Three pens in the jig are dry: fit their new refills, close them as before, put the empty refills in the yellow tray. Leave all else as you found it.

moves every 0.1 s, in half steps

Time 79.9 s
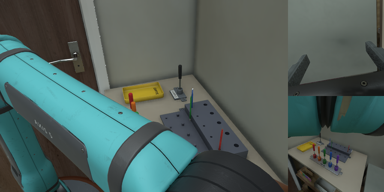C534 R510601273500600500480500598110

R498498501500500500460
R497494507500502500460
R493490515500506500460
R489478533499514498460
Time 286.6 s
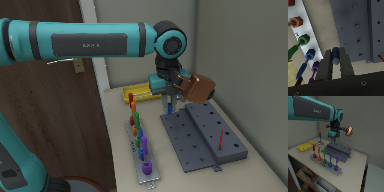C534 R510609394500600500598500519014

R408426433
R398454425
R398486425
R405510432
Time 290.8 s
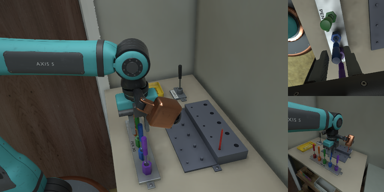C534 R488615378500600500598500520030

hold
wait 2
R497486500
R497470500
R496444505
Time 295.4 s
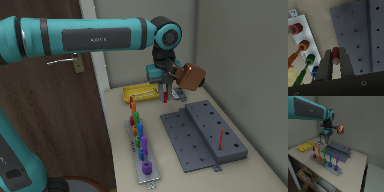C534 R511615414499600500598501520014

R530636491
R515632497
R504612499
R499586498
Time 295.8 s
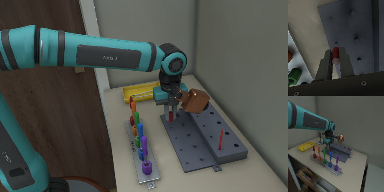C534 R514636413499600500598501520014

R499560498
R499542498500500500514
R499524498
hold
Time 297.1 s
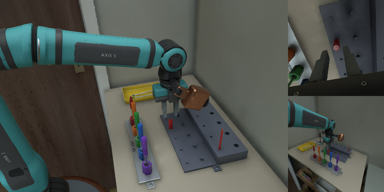C534 R513628413499600500598501520028

R461362508500506500500
R440370513500512500493
R412392518500518500500
R389418523500522500500
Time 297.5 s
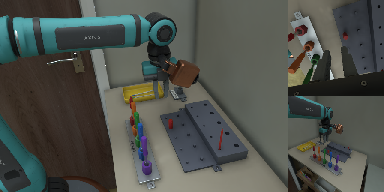C534 R507610415500600500599500515021

R369452527500524500500
R365478528500524500500
R380510524500522500500
R405536518501518502500
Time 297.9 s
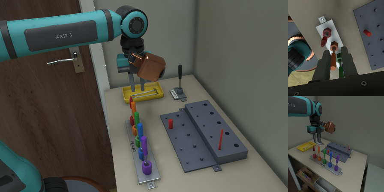C534 R485605419500600499600500501021

R439556511
R469566505
R487558502
R496546501
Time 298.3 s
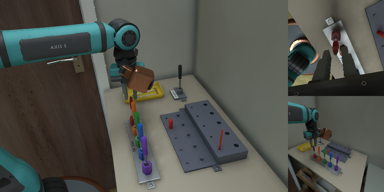C534 R480615420499600500600501497021

R498528501
hold
hold
R497500500500500500487
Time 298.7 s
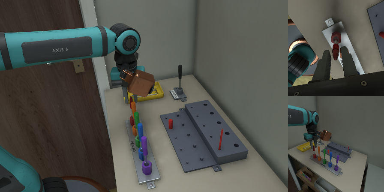C534 R480617420499600500600501497017

hold
hold
hold
R497498500500500500497
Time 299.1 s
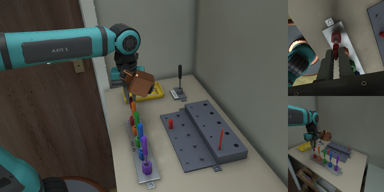C534 R480617420499600500600501497011

hold
hold
hold
R499498498500474500500
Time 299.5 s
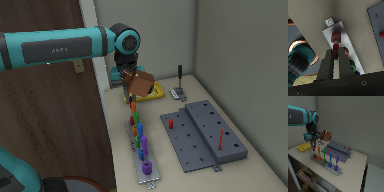C534 R480617420499600500600501497011

R499498498500444500500
R499498498500408500500
R497498500500382500500
R497498500500366500500
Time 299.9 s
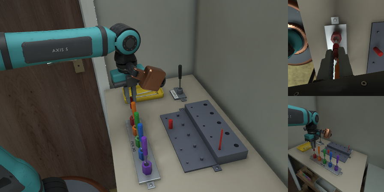C534 R480617420499600500590501543011

R497498500502358499500
R497498500502356499500
R497498500502356499500
R497498500500356500500
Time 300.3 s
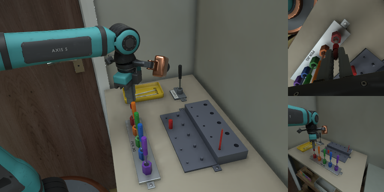C534 R480617420500600500535500594011

R497498500500356500500
R497498500500356500500
R497498500501356502500
R497498500501358502500
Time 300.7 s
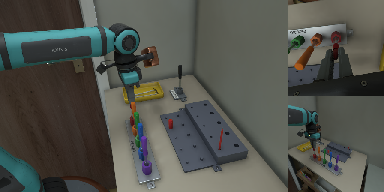C534 R480617421501600499460501592011

R497498500501358502500
R497498500500358500500
R499498498500356500500
R499498498500356500500
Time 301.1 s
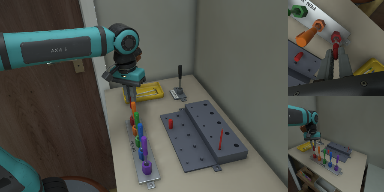C534 R480617421501600500408501538011

R499498498500356503500
R499498498498356501500
R499498498498356501500
R499498498500356500500
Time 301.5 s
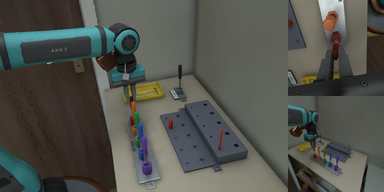C534 R480617421500600500404500472011

R499498498500356500500
R499498498500358500500
R499498498500358500500
R499498498499358498500
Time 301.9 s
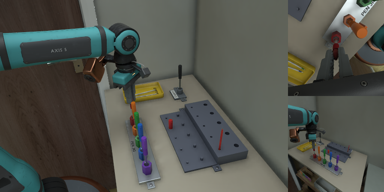C534 R479617421500600501459501409011

R499498498499360498500
R499498498499380498500
R499498498497408500508
R499498498497444500500
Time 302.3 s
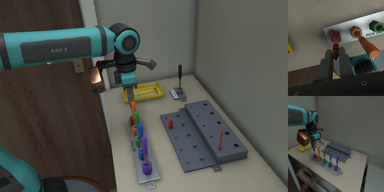C534 R480617420500600501520501402019

hold
R497498500500488500500
hold
hold
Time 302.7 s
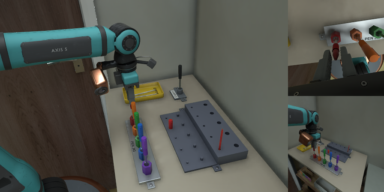C534 R479617420500600500529500404019

hold
hold
R500498500500530500500
R500498500500562500500
R500498500500600500500
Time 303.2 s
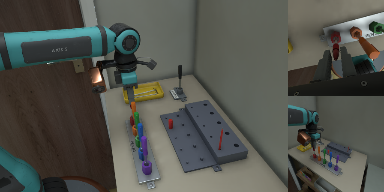C534 R480617420500600500512500401019

R497498500500626500500
R497498500500644500500
R497498500500652500500
R499498498500654500500
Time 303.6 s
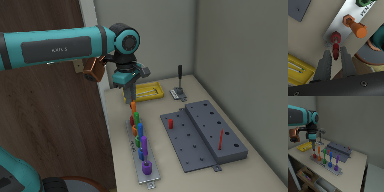C534 R480617420500600500441500419019

R499498498500654500500
R499498498500654500500
R497498500502656499500
R497498500502656499500
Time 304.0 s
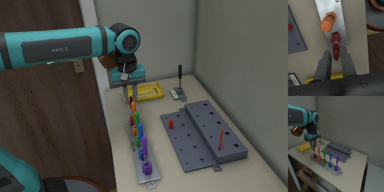C534 R480617420500600500401500489019

R497498500500656497500
R497498500500654500500
R500500500500654500500
R500498500500654500500
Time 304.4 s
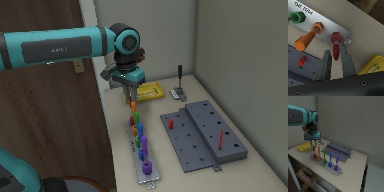C534 R480617420500600500425500566019

R497498500499656498500
R497498500499656498500
R497498500499656498500
R497498500500654500500
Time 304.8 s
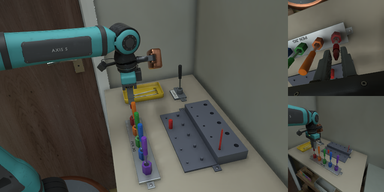C534 R480617420500600500499500600019

R497498500500654500500
R497498500500654500500
R499498498499654498500
R500498500499654498500
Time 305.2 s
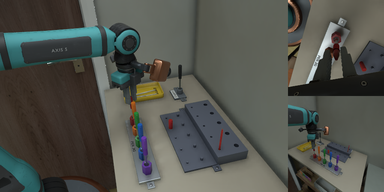C534 R480617420500600500573500568019

R500498500499654498500
R498498501500656500500
R497498500500656500500
R497498500498656501500
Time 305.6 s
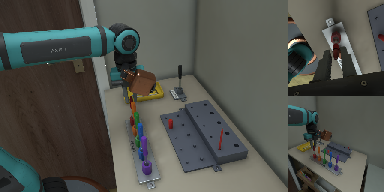C534 R480617420500600500600500492019

R497498500498650501500
R497498500500628503500
R500498500500600500500
R499498498500562500500
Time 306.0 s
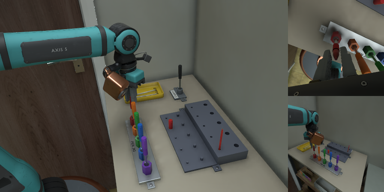C534 R479617420500600500576500435019

hold
hold
R497498500500502500490
hold
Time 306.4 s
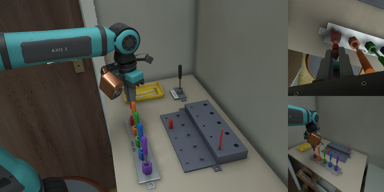C534 R480617420500600500566500425011

hold
hold
hold
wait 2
R497498500500472500500
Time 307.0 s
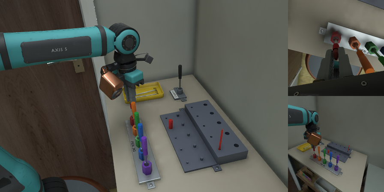C534 R480617420500600500567500425011

R497498500501440502500
R497498500501400502500
R499498498500374500500
R499498498500356500500
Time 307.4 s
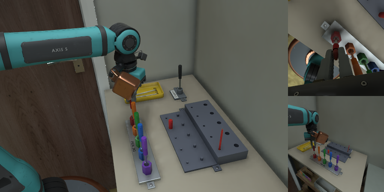C534 R480617420500600500594500467011

R499498498500348500500
R497498500500346500500
R497498500500346500500
R497498500502346499500
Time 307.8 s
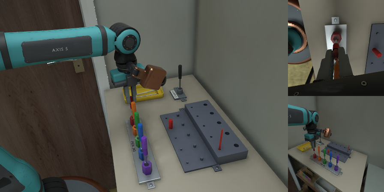C534 R480617420499600499588501547011

R497498500502344499500
R497498500502344499500
R497498500500344500500
R497498500500346500500
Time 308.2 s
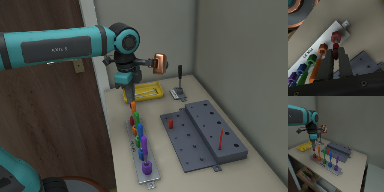C534 R480617420500600500524500597011

R497498500500346500500
R499498498500346500500
R499498498500344500500
R499498498500344500500
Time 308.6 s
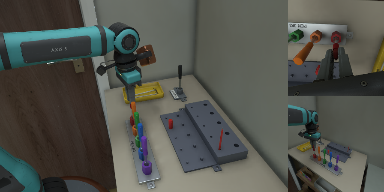C534 R480617421501600500454501589011

R499498498500344500500
R499498498500346500500
R499498498498346501500
R499498498498346501500
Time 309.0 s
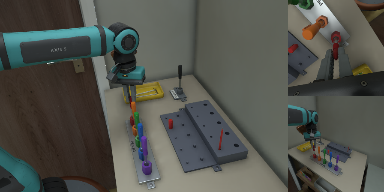C534 R480617421501600500401501516011

R499498498498344501500
R499498498500344500500
R499498498500344500500
R499498498500346500500
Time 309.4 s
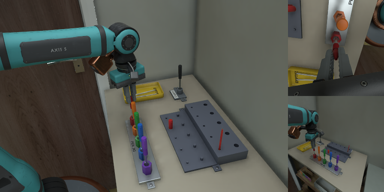C534 R480617421500600501422501437011

R499500498500346500500
R499500498500346500500
R499500498499350498500
R499500498499372498500
